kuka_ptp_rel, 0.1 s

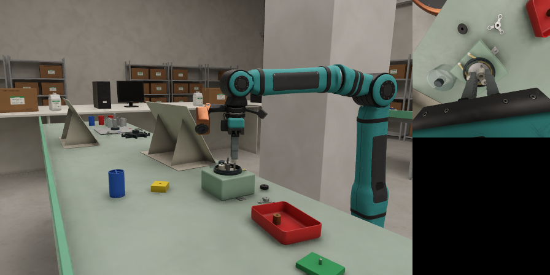R joints 5 -2 95 0 87 19, 636 -47 1030, 0 0 -100, 39 92 0, 19. Camera 1079 773 1248, -38 -91 -17, -92 39 0

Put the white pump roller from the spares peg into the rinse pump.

PTP_REL {A1 0.08, A2 -0.04, A3 0.44, A4 0.00, A5 -0.40, A6 -0.08}
GRIP(0.0)
